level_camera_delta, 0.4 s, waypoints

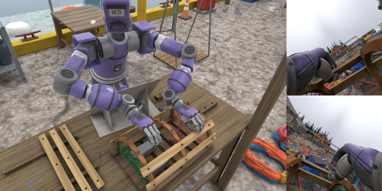R 68 730 568, 43 72 -54, 37 -69 -62, 44, tips 15 17 125, 21 76 125, 4 77 125, -13 77 122. L 275 777 670, 43 71 -56, -44 71 56, 22, tips 15 -28 124, 21 -65 126, 4 -65 125, -13 -65 122. Base. Camera 962, 1 64 77, 100 -2 0

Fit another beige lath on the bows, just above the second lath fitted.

R383487519521537496501t500499500i500500500m500500500r500500500 L491483513500500500501t499500500i500499499m500500500r500500500 B500500500
